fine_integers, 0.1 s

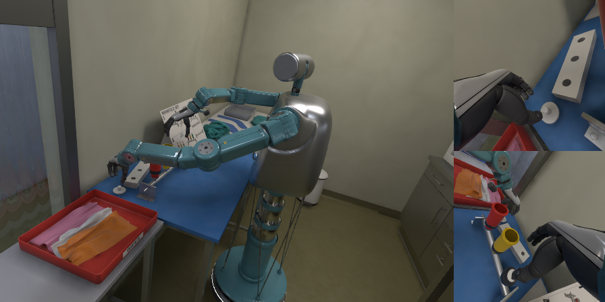R 518 146 233, 3 2 -100, 82 57 3, 73, tips 15 3 125, 21 91 126, 4 90 126. L 647 402 78, 10 -4 -99, -94 33 -10, 41, tips 15 -19 124, 21 -75 125, 4 -75 125. Base. Camera 3 1214 724, 22 -88 -41, -93 -31 17
51789,14640,23343,14525,27654,424,7293,1530,255,12459,2079,9080,12555,417,9018,12557,64682,40169,7762,-17795,25179,-1361,4088,1495,-1896,12419,2107,-7486,12506,378,-7482,12514,0,0,0

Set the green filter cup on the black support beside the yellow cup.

51109,11846,22974,15070,27414,296,7305,1541,266,12461,2074,9101,12552,422,8969,12554,64676,40185,7748,-17795,25177,-1353,4084,1506,-1860,12424,2104,-7429,12522,377,-7463,12546,-1,7,2
